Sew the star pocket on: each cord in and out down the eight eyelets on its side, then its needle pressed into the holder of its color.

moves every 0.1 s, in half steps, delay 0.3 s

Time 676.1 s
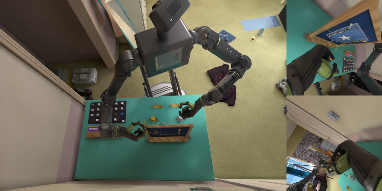C565 R473709304584494553554509416000t521538607i520552608m506545563r490543556l478542551e406750363 L518745335404513523510435576005t517468606i518438608m507457574r490460566l479461559e619733399

R495408497490516500500
R495394497487520501500
R495392494487522501500
R493390493487522501500
R493390493486522500500
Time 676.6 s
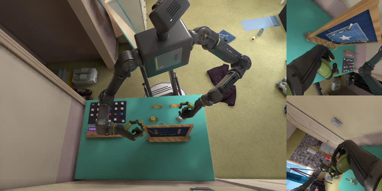C565 R472693302589497545545505411000t520538606i520552608m506545563r490543556l478542551e401743358 L518745335404513523510435576005t517468606i518438608m507457574r490460566l479461559e619733399

R493392493486524500500
R493392493486524500500
R491392491486526500500
R491392491483526500500
R493392490483526500500
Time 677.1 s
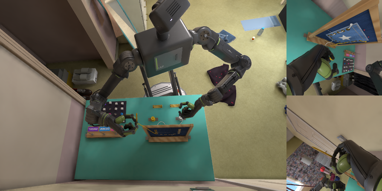C565 R471665299597503525525493404000t520538606i520552608m506545563r490543556l478542551e394725350 L518745335404513523510435576005t517468606i518438608m507457574r490460566l479461559e619733399

R493392490483528500500
R491394491483530500500
R491394491483528500500
R493392490483528500500
R495392489481530499500
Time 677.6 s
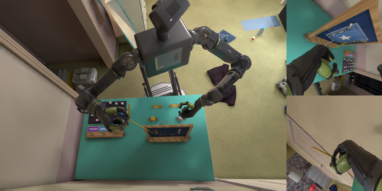C565 R469639295600505503504479402000t520538606i520552608m506545563r490543556l478542551e389706347 L518745335404513523510435576005t517468606i518438608m507457574r490460566l479461559e619733399

R494394491480532500500
R491394491480532500500
R491394491480532500500
R493398490482530502500
R495404489483530500500
